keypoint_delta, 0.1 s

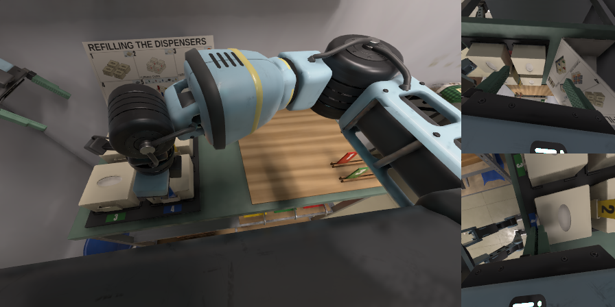R -160 340 142, -23 97 -2, -15 -2 99, 3. L -490 277 343, 57 82 8, 1 -10 99, 110. Base. Head -8 55. Camera 1303, 0 82 57, 100 0 0

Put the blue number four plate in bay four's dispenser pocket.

R493503500507502504509502495 L500500500 B500500500
